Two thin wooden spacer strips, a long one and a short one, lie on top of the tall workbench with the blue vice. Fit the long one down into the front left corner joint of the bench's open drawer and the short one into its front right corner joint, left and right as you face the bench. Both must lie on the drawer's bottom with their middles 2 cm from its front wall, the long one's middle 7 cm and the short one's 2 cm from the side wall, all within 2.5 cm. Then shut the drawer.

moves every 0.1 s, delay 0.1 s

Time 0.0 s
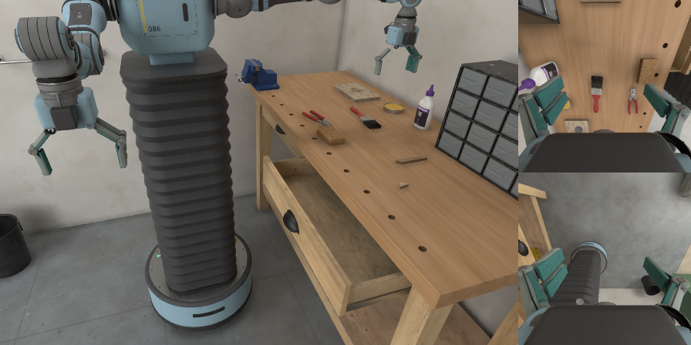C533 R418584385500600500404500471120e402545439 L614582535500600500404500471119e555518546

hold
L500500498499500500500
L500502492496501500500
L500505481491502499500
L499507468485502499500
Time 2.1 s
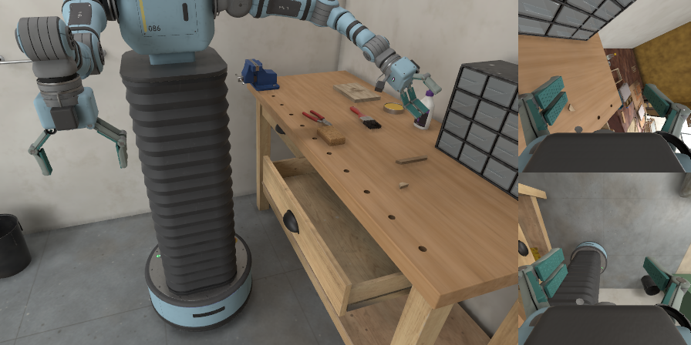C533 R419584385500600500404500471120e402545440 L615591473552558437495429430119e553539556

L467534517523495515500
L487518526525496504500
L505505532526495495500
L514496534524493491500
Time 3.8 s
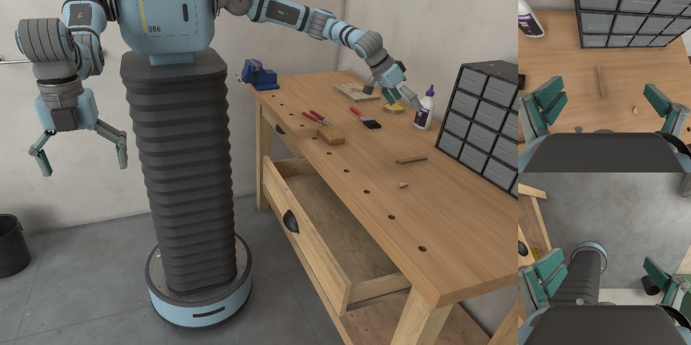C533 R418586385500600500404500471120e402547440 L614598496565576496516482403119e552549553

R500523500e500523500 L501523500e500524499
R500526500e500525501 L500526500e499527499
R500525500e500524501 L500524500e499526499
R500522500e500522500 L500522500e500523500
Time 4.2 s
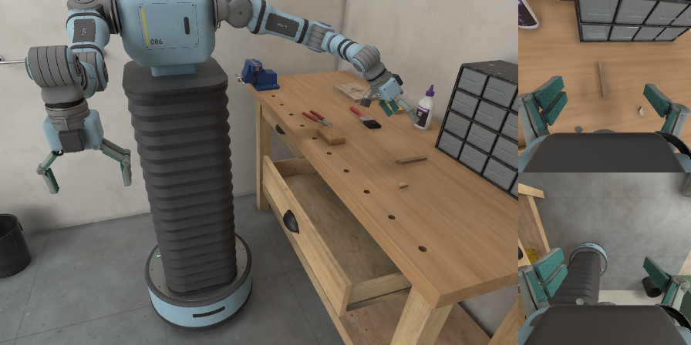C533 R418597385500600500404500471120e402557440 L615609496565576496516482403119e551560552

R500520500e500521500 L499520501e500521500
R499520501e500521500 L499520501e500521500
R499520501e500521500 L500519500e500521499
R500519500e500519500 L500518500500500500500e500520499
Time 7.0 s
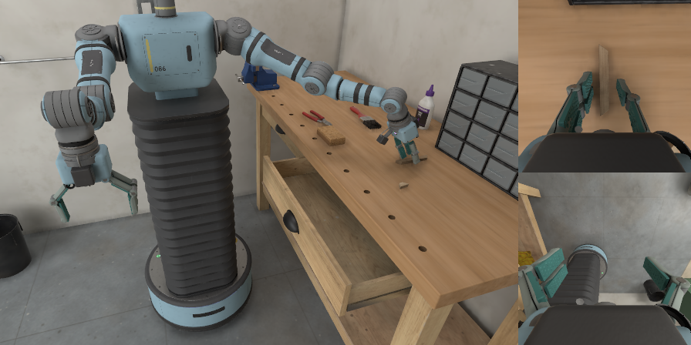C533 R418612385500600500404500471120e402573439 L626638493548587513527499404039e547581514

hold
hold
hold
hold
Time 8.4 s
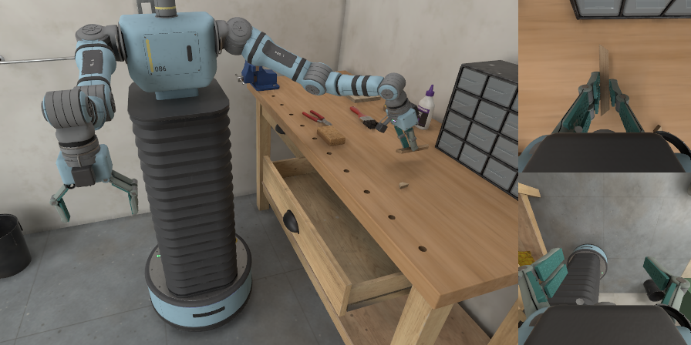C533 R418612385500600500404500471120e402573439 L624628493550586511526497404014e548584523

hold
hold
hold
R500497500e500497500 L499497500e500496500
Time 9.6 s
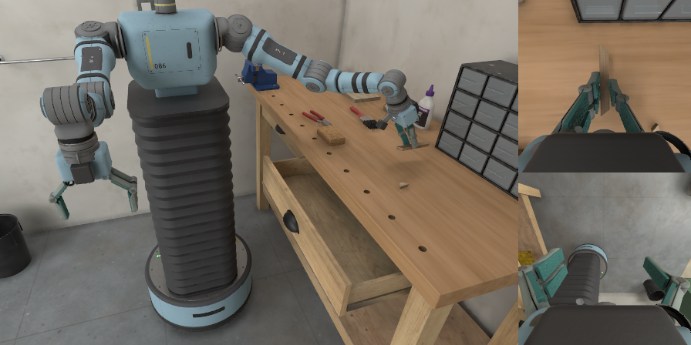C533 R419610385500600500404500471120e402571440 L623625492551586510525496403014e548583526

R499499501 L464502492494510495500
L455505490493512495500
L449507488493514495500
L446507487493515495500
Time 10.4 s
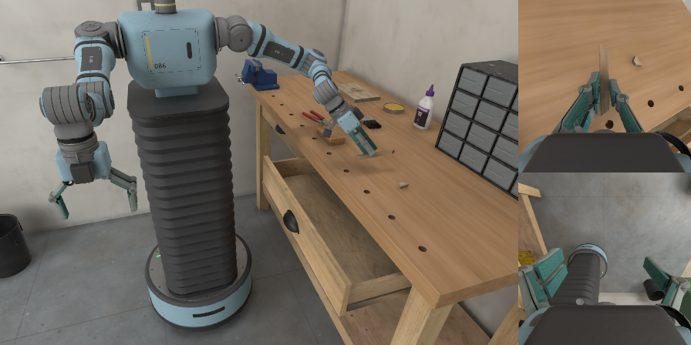C533 R418610385500600500404500471120e402571439 L582629482565571471485475404014e547582559

L448509490495515493500
L448509493496516492500
L449511497498517492500
L454512500500516492500
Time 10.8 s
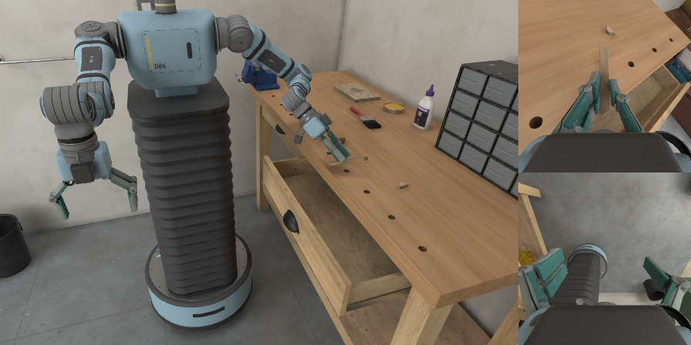C533 R418610385500600500404500471120e402571439 L560633480563562453461474412014e532599566

L458513505503516492500
L461514509505516491500
L467515513507516491500
L472515517509514492500
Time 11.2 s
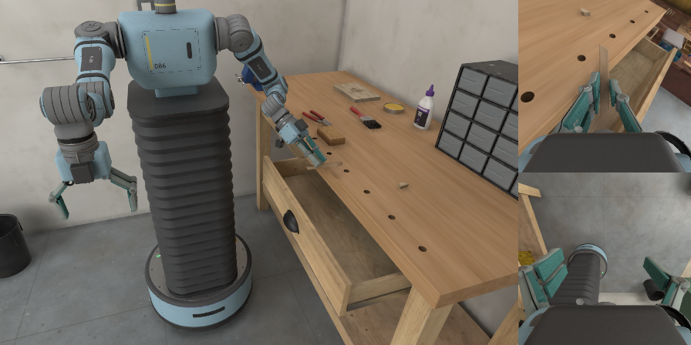C533 R418610385500600500404500471120e402571439 L543638483560557443439486422014e512608576

L477517520511513493500
L482517521512512493500
L483517523513512492500
L484517524513512493500
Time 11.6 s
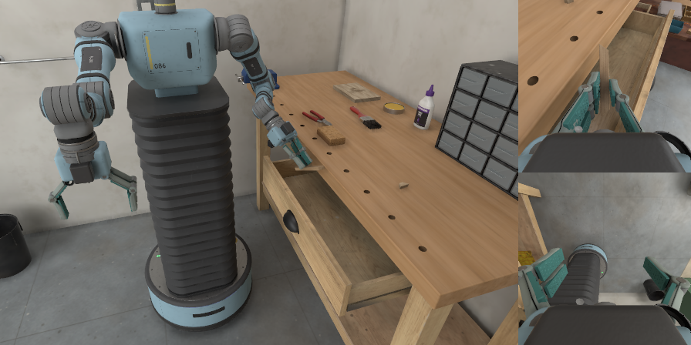C533 R418610385500600500404500471120e402571439 L535645492556560443425507434014e502606585

L485517523513512494500
L485518523513512496500
L487519522511512502500
L489519519510511508500
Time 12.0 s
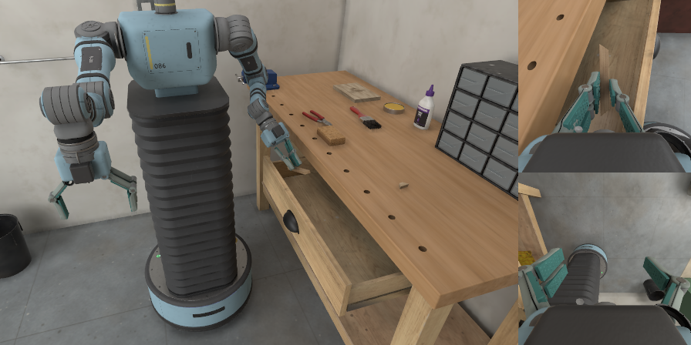C533 R418610385500600500404500471120e402571439 L529652501551566444417521449014e498601591

L493517515508509513500
L496515513506508516500
L497513510505507517500
L497513510505507517500
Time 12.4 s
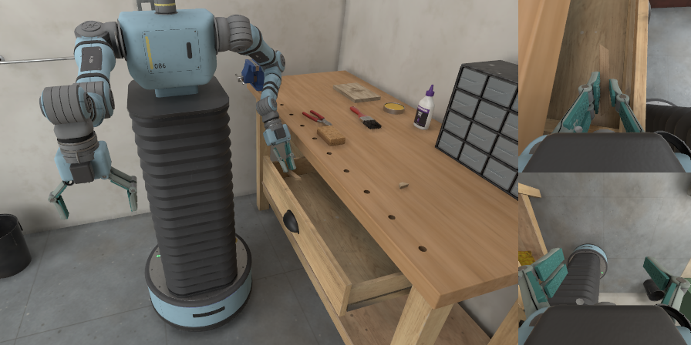C533 R418610385500600500404500471120e402571440 L526660508527580446407507464014e520586592

L497511509505506516500
L497509508505505514500
L498507506504504510500
L500504503502503507500
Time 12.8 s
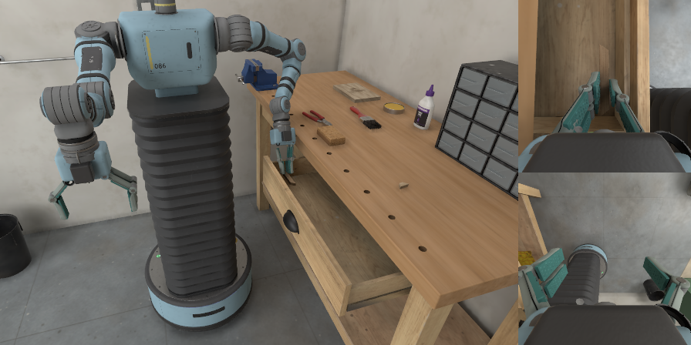C533 R418610385500600500404500471120e402571440 L525664512506587450405490471014e534576585

L500501501
hold
hold
L500510502
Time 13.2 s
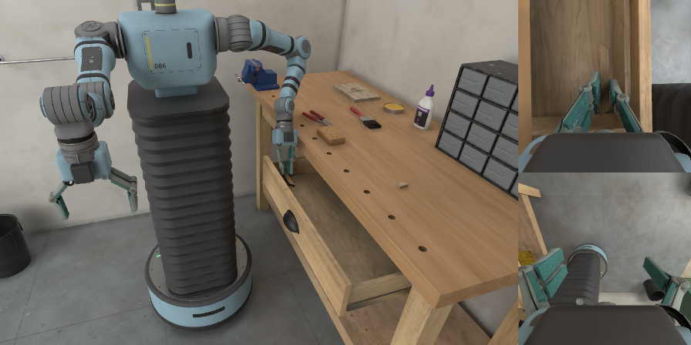C533 R418610385500600500404500471120e402571439 L525665512503587451405487472014e537574583

L499520503
L498524503499501501500
L499523503
L499518501
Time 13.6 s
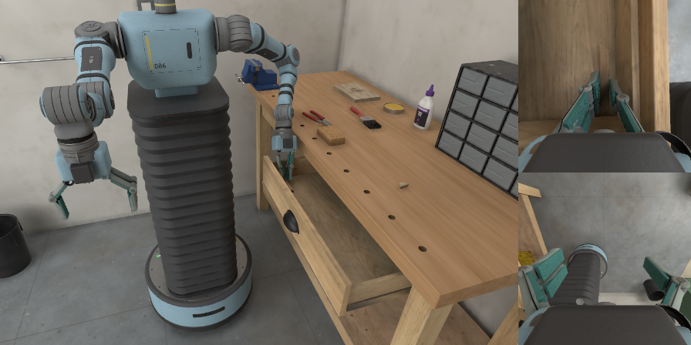C533 R418610385500600500404500471120e402571439 L524674513502586449405486473014e525586588

L499512501500500500512
L500505501
L500501500
L500500500
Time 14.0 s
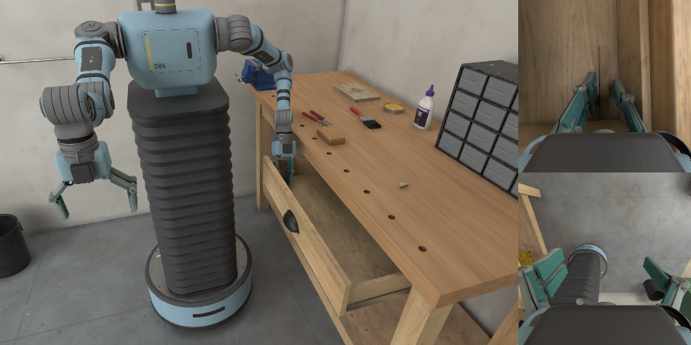C533 R418610385500600500404500471120e402571439 L524677513502586449405486473026e522589589

hold
hold
L504490501501500500500
L508479500
L510471492502502498500
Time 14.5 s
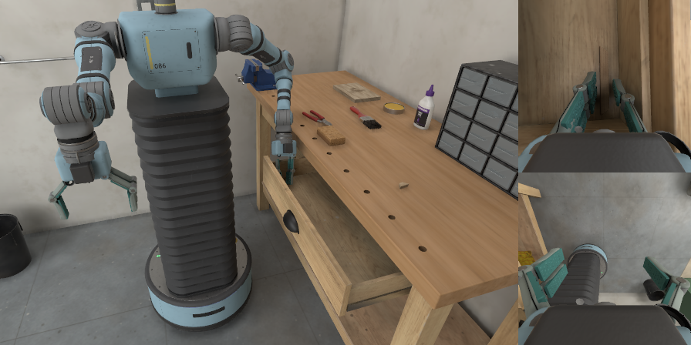C533 R418610385500600500404500471120e402571439 L525674513502587450405487473027e528583587

L509468483504504496500
L507471476506505494500
L505477472506506493500
L502485478504505494500
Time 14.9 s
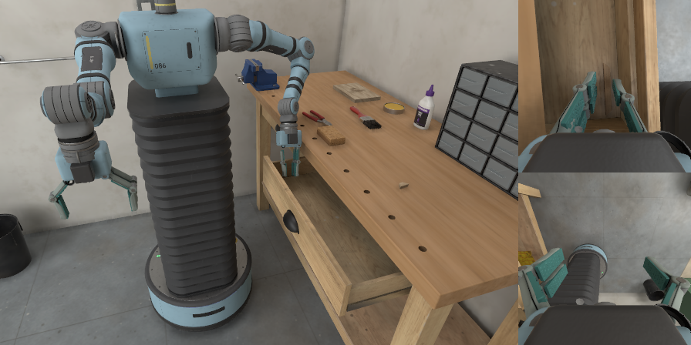C533 R418610385500600500404500471120e402571440 L529662506505590456403495478026e541575576

L500490486502503496500
L500495493
L500499498500501499500
hold
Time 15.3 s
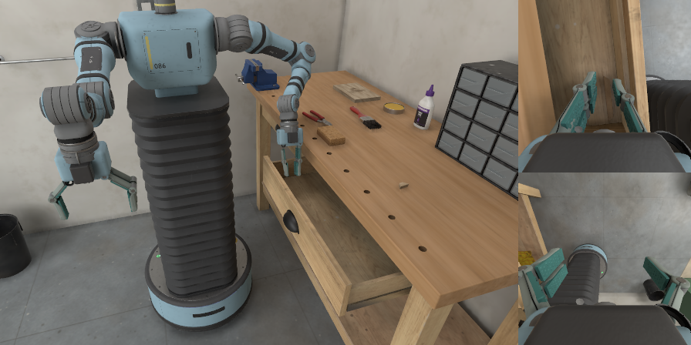C533 R418610385500600500404500471120e402571440 L529658500507591459402500482026e540579575

hold
L501493490502501498500
L502486480504504495500
L504480470507507492500
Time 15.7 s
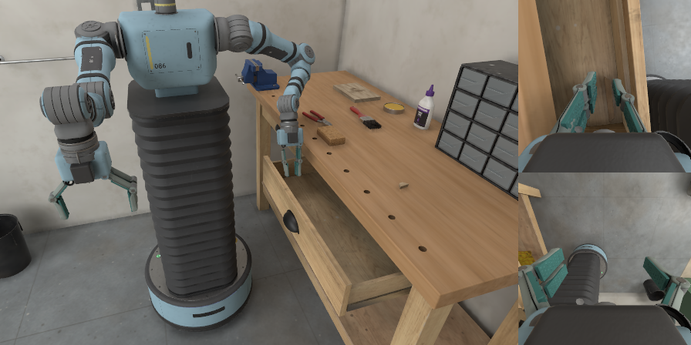C533 R418610385500600500404500471120e402571439 L530657498509592461401503484027e539584574

L505476464509509490500
L507475465508511490500
L511477471507512490500
L516480478507513489500
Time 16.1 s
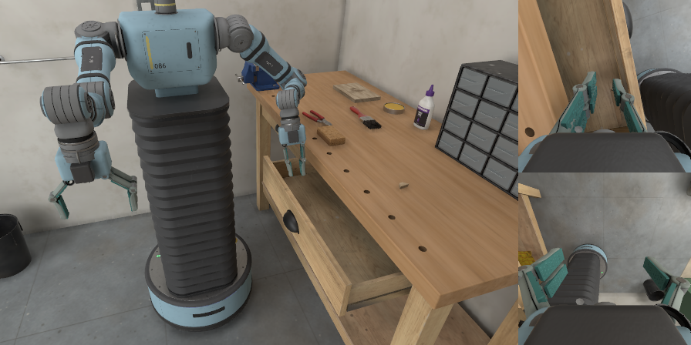C533 R418610385500600500404500471120e402571440 L532647484516594470401517500027e531605557

L519483485506514489500
L521485490505515490500
L523485491505515490500
L524486491505514491500
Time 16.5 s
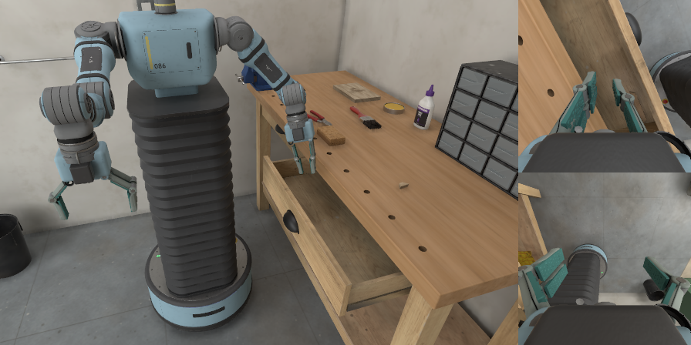C533 R418610385500600500404500471120e402571440 L541639477524594475407530523026e532605548

L526487491506514491500
L529488490507514491500
L531489490508513491500
L534490489510512490500
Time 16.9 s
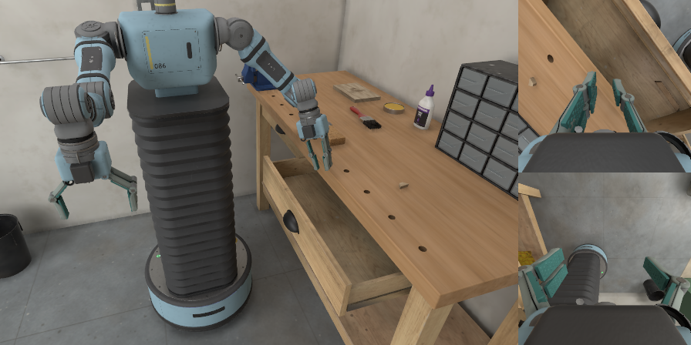C533 R418610385500600500404500471120e402571440 L551635474529593477417536543027e535603542

L537490487511512490503
L538492487511511491500
L541493486512510490500
L542494485512509490500
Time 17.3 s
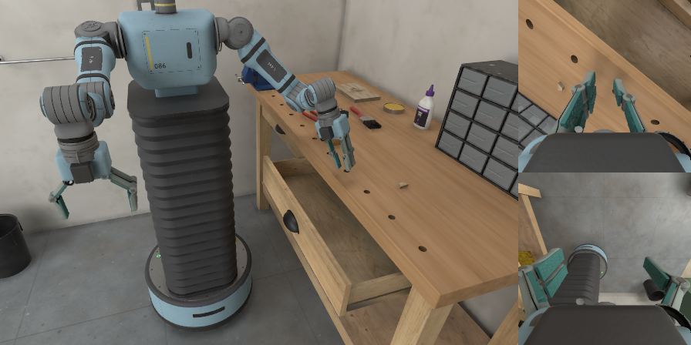C533 R418610385500600500404500471120e402571440 L569631467538592488433536565029e535602526

L543494485513508490500
L543495485513508490500
L543495485513508489503
L540495486512508489500
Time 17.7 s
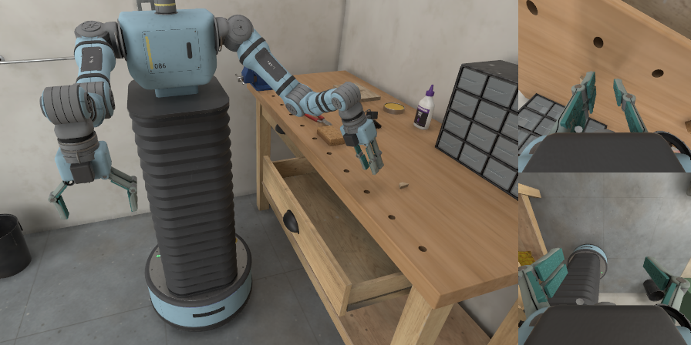C533 R418610385500600500404500471120e402571440 L587629461547588501446528579030e533596508

L535495488511507490500
L525495491507505492500
L516496494504504495500
L508498497
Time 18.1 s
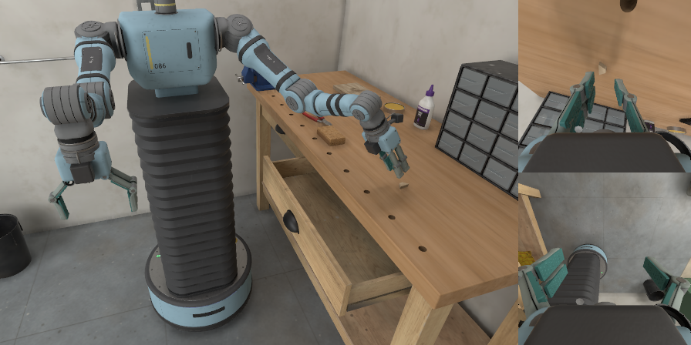C533 R418610385500600500404500471120e402571440 L600627456555583509455520587033e533588498

L502500499500501497500
L500500500
hold
L501502500500500500500
